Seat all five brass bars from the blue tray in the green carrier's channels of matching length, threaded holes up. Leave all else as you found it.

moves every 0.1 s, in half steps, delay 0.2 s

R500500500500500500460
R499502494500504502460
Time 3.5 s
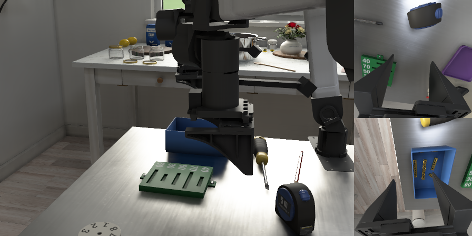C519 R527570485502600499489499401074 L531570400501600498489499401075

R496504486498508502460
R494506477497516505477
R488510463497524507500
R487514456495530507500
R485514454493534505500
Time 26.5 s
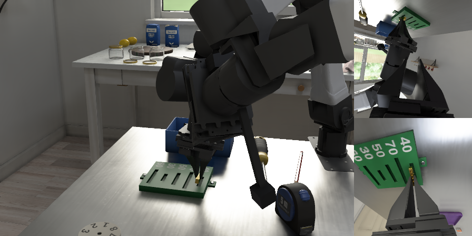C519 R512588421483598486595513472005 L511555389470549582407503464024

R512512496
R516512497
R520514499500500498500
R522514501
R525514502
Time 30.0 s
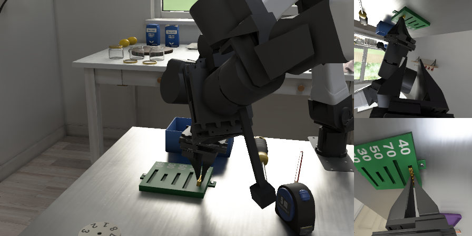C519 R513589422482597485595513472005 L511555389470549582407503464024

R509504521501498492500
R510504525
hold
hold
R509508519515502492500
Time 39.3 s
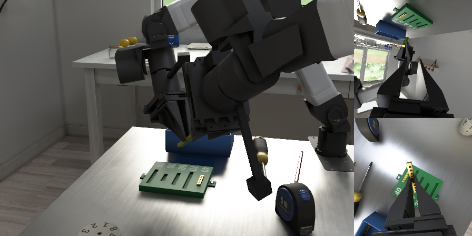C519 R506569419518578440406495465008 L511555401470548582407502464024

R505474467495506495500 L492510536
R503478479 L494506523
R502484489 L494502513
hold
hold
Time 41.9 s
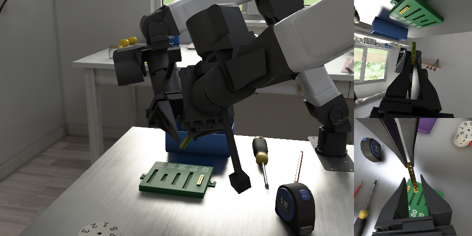C519 R507565414520575437405499469030 L508560411469546583407504463008

R513502506516512497500 L500502500526458423500
R509496507515512496500 L498498502531452414500
R505490505515512496500 L498494502535450411500
R503492506515512496500 L497492505535450411500
R503492504516512497500 L498496500535450411500
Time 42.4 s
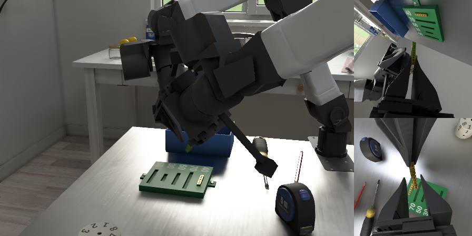C519 R509565415517582445403505478030 L509561411470547583447564444008

R501490504514512500500 L498500500533452412500
R501488504514512500500 L500502498528458423500
R499490504514512498500 L498500500523466438500
R498492502510508498500 L500500500514480463500
hold
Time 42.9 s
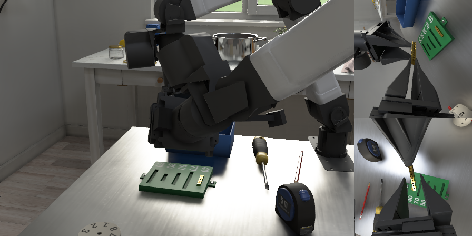C519 R509564416513587453401509488030 L509561411470547583514588455008

hold
hold
R503496495500502500500
R505498491499504496500
R507500493
hold
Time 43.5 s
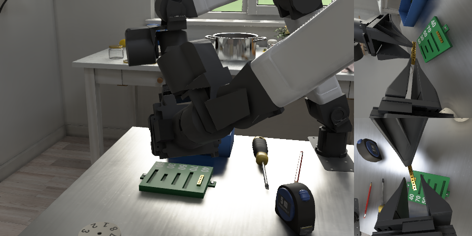C519 R509564415513587453401509489030 L509561411470547583518589457008

hold
hold
R502498498498500500470
hold
hold
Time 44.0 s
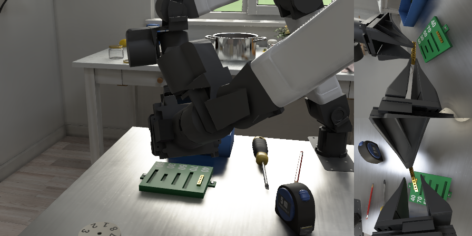C519 R509564415514587453401510490026 L509561411470547583518589457008

L498500500
L498500500502498500516
R502498498
hold
hold
hold
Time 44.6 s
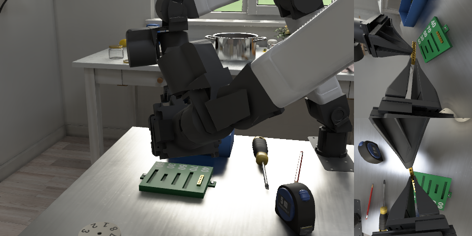C519 R509564415514587453401510490005 L509561411470546583518589457008

hold
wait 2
L498500498
R501500504503498504500 L502494486500500500500
R501502508507494509500 L507486470498502502500
R503506516515490516500 L510474446497504507500
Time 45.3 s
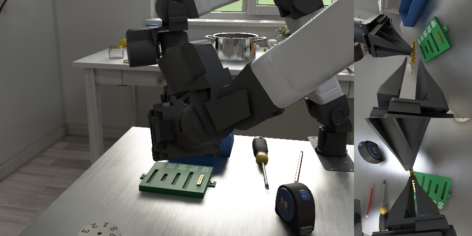C519 R509564415513587453401510490005 L509561410470546583518589457024

R500508524520488521500 L509468428496506513500
R498510529522486525500 L502468423491512522500
R498510529524484525500 L495476428489516530500
R498510527522486523500 L495486444487520534500
R497508521517484520500 L496490462487520534500
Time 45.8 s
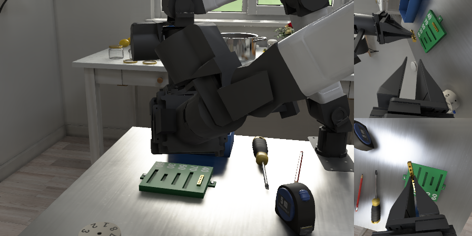C519 R509567421503595469402497481005 L510554395469547583503587451024

R498504512509458521500 L499490480488520536500
R499500504506428523500 L498488490488520536500
R498498500502406528500 L497490494488520536500
R496498499502394528500 L498492498488520536500
R498500500504388528500 L500492500486520537500
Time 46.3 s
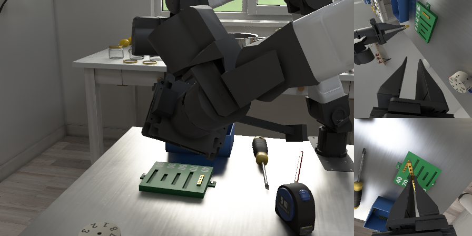C519 R509568424496597476425481436005 L509554390470548583468576444024

R498500498504388528500 L502492502486520537500
R500500500504388528500 L500492502488520536500
R500500500504390528500 L502492502488520536500
R500500500504388528500 L502494502488520536500
R500500498504388528500 L502492502488520536500
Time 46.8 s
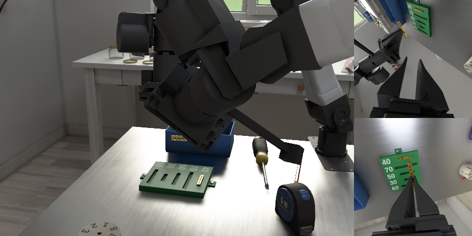C519 R509568424496597475501475403005 L509553390469548582442559444024

R498500498506390527500 L500494502488520536500
R498502498506392527500 L502494500488520536500
R500500500504404524500 L504498499486520537500
R500498502503422520500 L506500499485520535500
R500504502507448517500 L506502499485520535500
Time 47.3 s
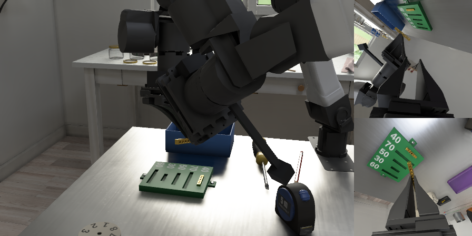C519 R509569423497597476583489445005 L510553390469548582418530451024

R496516499513470516500 L506504497487520532500
R496530499519478515500 L506504497489518530500
R492540499521480517500 L504502499490514526500
R492546501521480519500 L502500500493510519500
R494552501521482517500 L500500500496508513500
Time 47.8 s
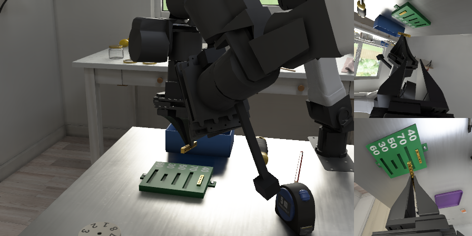C519 R508574423491599485594503465005 L511553390469548582408507461024

R496548501514488510500
R498540500507494505500 L502498502499502504500
R498530500
R502522502
R502514502
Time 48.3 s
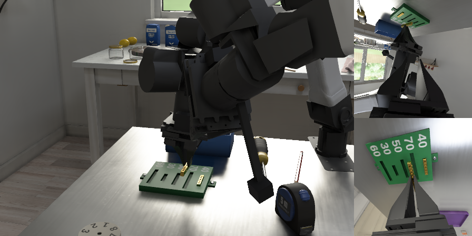C519 R507584424484599493595513473005 L511553390469548582407500464024

hold
hold
hold
R500508502500498500500
R499512504496500503500
R501518504
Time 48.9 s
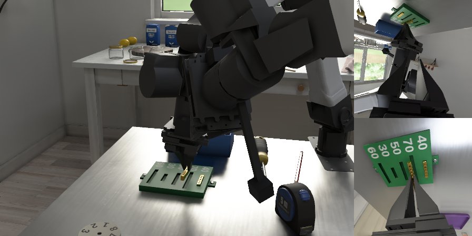C519 R507585424485599493595513473005 L511553390469548582407501464024

R501518504498500500500
R500510500
R502504498
R505502495
R512502496498500502500
R513502494
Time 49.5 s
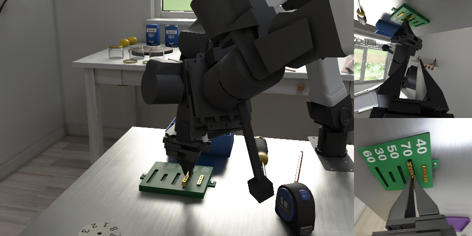C519 R508588424484598492595513473005 L511553390469548582407501464024

R517502495
R512504498499500496500
R506506501
R503506504
R501506504
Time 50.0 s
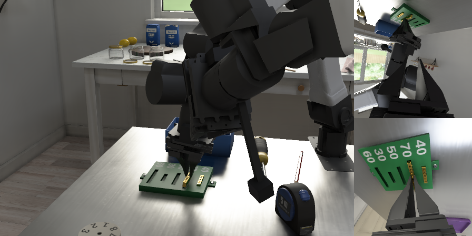C519 R508588424482598492595516473005 L511553390469548582407501464024

R504502512499500492500
R505498517499500492500
R505502521500500490500
R505506521502500489500
R505508521506502487500
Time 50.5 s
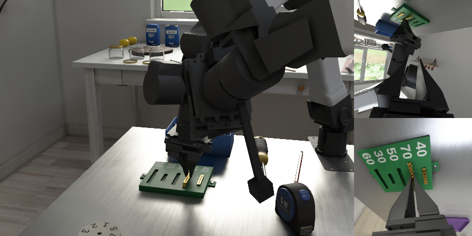C519 R508589425485598490596512473005 L511553390469548582407501464024

R505510519510502486500
R504514515516500485500
R504516510518500487500
R503516508517500489500
R501516506513500492500
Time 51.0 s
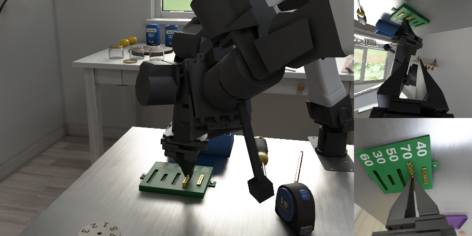C519 R508589425493599493596505474005 L511553390469548582407501464024

R500516502509500494500
R500516500
R500514500
hold
R498514500
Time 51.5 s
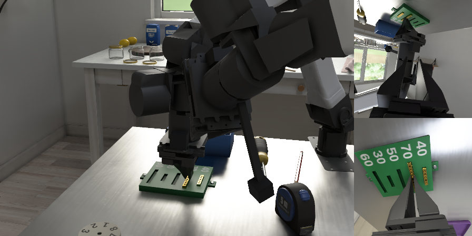C519 R508590425495600498597504474005 L511553390469548582407501464024

hold
R500514498502500498514
R500512498
R498506498500500500500
hold
R497504496
R497490496500500502500
R496468499499502504500
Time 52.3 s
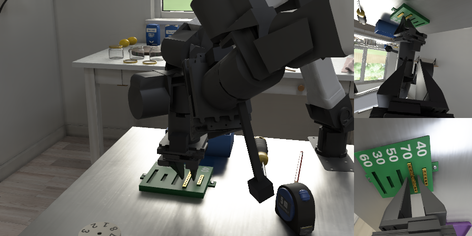C519 R508590425496600498597503474019 L511553390469548582407501464024

R495436505499504504500
R496412511501508504496
R502422526503520504500
R511450545505534503500
R515478554507542503500
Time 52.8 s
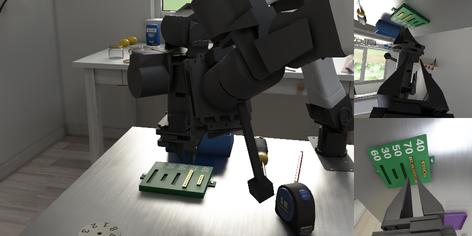C519 R508577428495600500594505466015 L511553390469548582407501464024

R512492553507544503500
R514498552507544503500
R515498554507544503500
R513498557507544503500
R513498555507544505500
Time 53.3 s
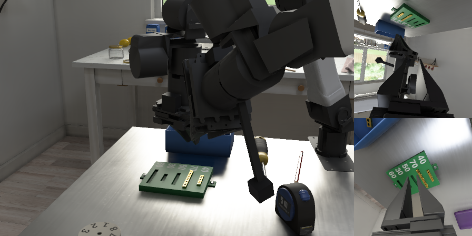C519 R511576439494600506579509439015 L511553390469548582407501464024

R513500555507544505500
R513500555507544505500
R511502555505542505500
R513502557507544505500
R513502555507544505500
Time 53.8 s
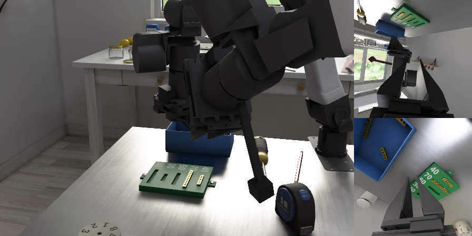C519 R514576453495599514550515415015 L511553390469548582407501464024

R513502555507544507500
R515502554507542507500
R517502554507542505500
R515502554507544505500
R515502554509544507500
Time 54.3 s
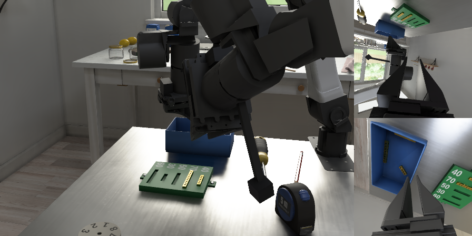C519 R517577465497598521517521404015 L511553390469548582407501464024

R515500554509542507500
R514500552509540507500
R512500549507538505500
R509500541507532505500
R507500529505524503500
